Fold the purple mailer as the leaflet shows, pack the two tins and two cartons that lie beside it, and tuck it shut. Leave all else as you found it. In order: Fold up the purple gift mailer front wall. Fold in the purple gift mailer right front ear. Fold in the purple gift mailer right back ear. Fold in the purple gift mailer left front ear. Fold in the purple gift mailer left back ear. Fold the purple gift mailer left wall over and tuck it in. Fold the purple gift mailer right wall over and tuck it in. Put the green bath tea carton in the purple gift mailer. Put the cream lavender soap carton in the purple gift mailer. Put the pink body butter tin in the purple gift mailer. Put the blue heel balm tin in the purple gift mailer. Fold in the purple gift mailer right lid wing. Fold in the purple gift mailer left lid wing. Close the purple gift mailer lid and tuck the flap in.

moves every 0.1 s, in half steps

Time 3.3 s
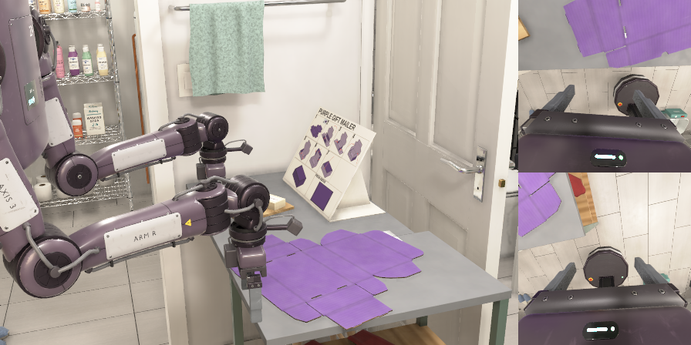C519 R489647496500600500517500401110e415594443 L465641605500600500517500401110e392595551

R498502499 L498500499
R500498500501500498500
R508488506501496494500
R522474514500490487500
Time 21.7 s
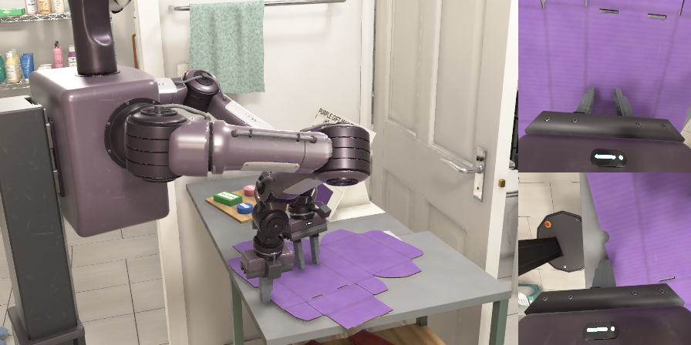C519 R494677550489598514592504538000e530571483 L523677590510598485415501447036e456566617

R510486510536498513500
R510486510536498508500
R510488510528498499500
R510492510520496488500e496496473
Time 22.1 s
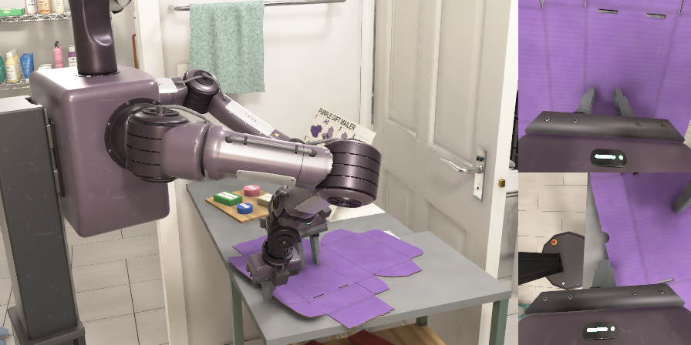C519 R495675551482592536591501541000e529573466 L523677590510598485415501447035e456566617

R509492509516496483500
R510490510514498482500
R510492510515498481500
R510492510513498480500
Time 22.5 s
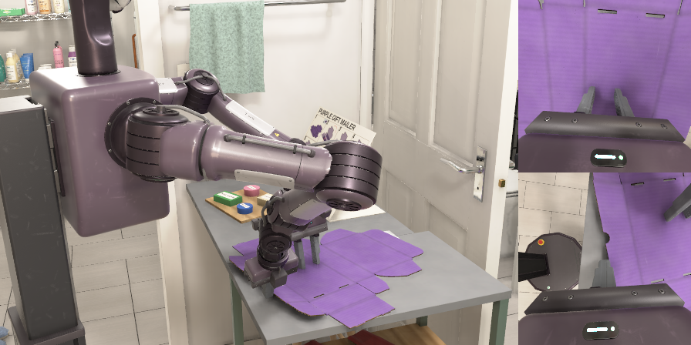C519 R496674551492589544589487544000e529572462 L523677590510598485415501447035e456566617

R510492512513498480500
R510492512512496482500
R511490513512496482500
R511490513513498480500 L491520495499500502500
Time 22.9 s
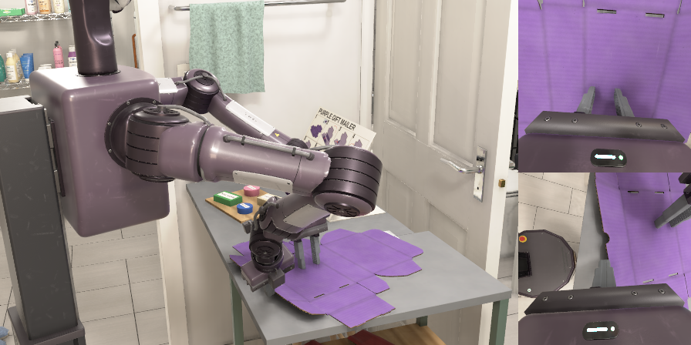C519 R497673552502586550585472545000e528573459 L523677590510598485415501447035e457566617

R513490514513498480500
R515490515512498482500e492518477
R520480517509500487500
R529474522
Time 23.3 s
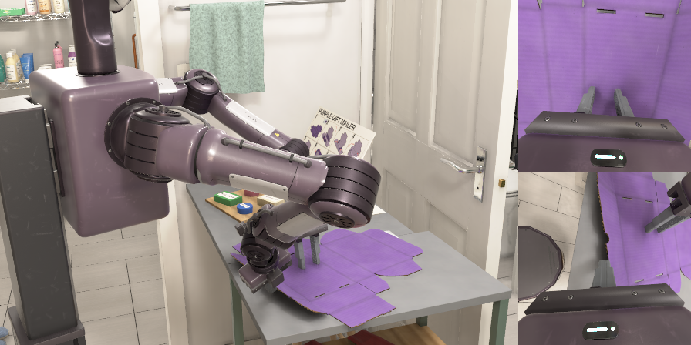C519 R499670552510582556580460545000e527576456 L523677590510598486415501447035e457566617

R539474530500504500500
R547482534495506504500
R551494536490510506500
R545498531485514510500
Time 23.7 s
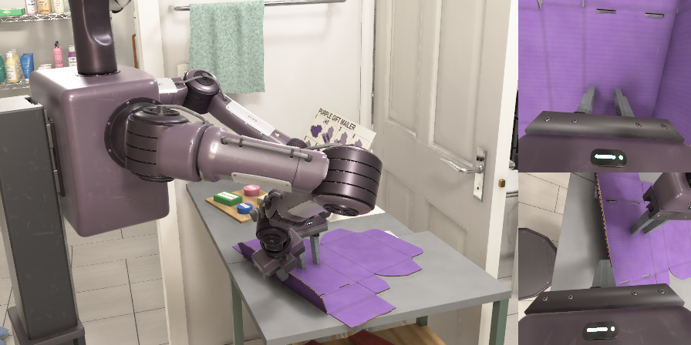C519 R507666558509585552582464544000e528572460 L523677590510598485415501447035e457566617

R542504527484516512500
R539510525484514512500
R533514520485510510500
R526514516489508508500
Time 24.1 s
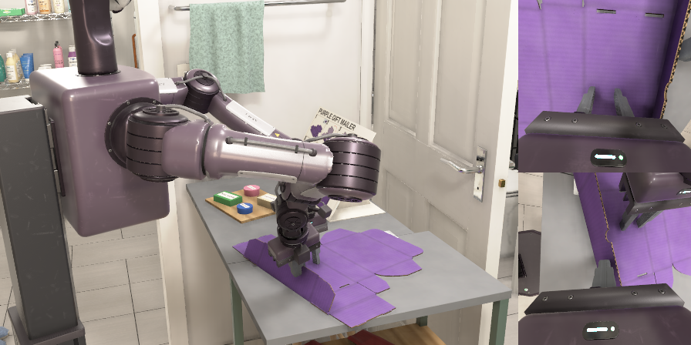C519 R514667563505591541589478540000e530572470 L523677590510598485415501447035e457566617

R516508508494506503500e503492524
Re502494510
hold
hold
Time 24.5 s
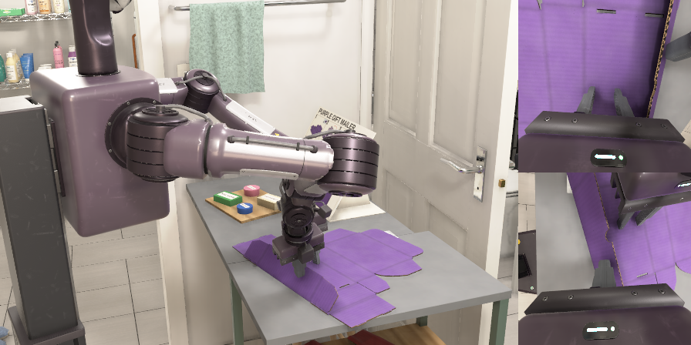C519 R515668564504592538590481538000e530571473 L523677590510598485415501447035e457566617

L494486499499498502540
L495452504499496502540
L494426499501496498540
L476424485500498500540
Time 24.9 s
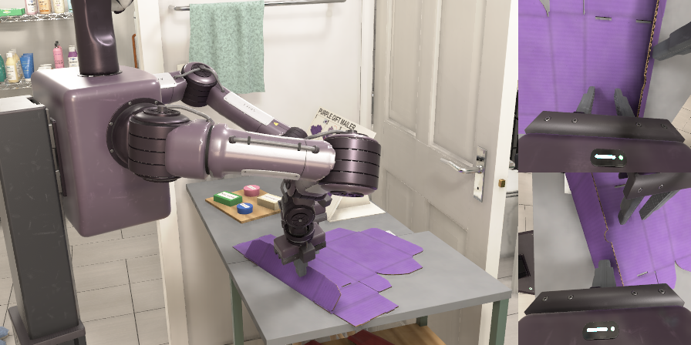C519 R516668564504592538590480538000e530571472 L522668590510599486416500445038e454561620

L451454469500500500540
L434492458500500500527e476484524
L445530464499500502500e491508509
L465556477498502504500
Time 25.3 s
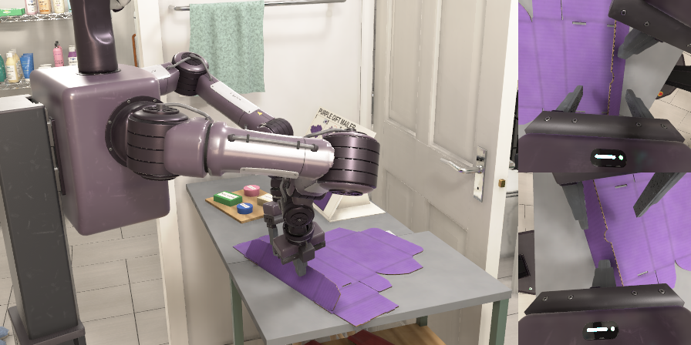C519 R516668564505592538590480538000e530571472 L511664583510598486417500445080e450557625

L481564490497502505500
R500504496 L496554498496500503500
R496498478500498500500 L500544500496500503500
R491494457497494501500 L500532500
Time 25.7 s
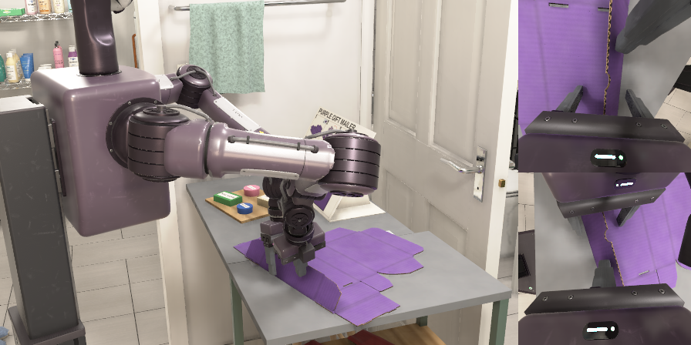C519 R516667563504592538590480539000e530571470 L509676582506598483416496446080e451565624

R491496441488490505500 L500518500
R493500433480486512500
R504504429480486512500
R514508426485490508500e495482466
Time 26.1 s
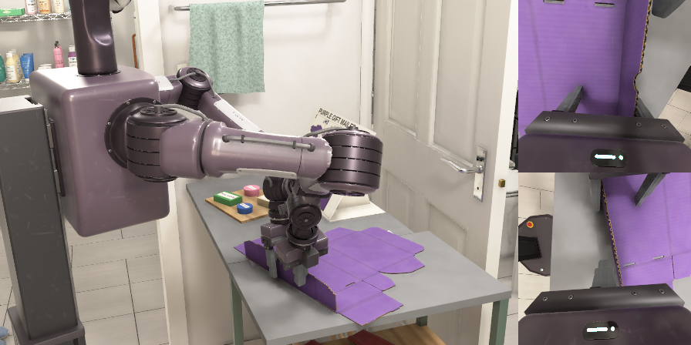C519 R515667548495596528587490548000e530567463 L509677582507598484416497446079e451566623

R521508430493496505500
R527506444
R538506475
R547504509
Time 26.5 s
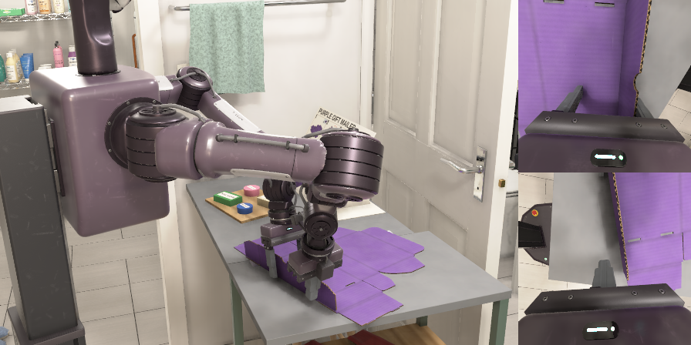C519 R522668537493597525586494550000e528566455 L509677582508598484416498446079e451565623

R547502534
R540502544
R525500554
R510500562e509498559 L496512498
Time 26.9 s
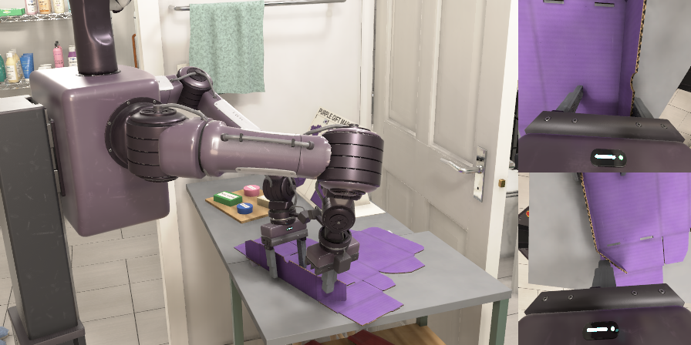C519 R530668546492597524586494550000e530566464 L510677582508598484416498445079e451565623

R492500562
R476498558
R461498547
R452502531500500500500
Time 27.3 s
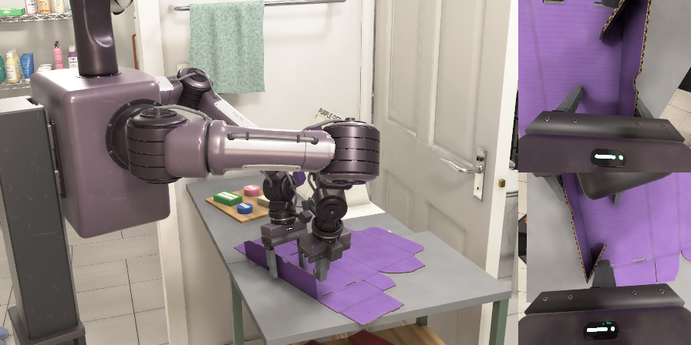C519 R526668558493597524586494550000e531567475 L510677582508598484416498445080e451566624

R455504517
R464504508
R478502502
hold
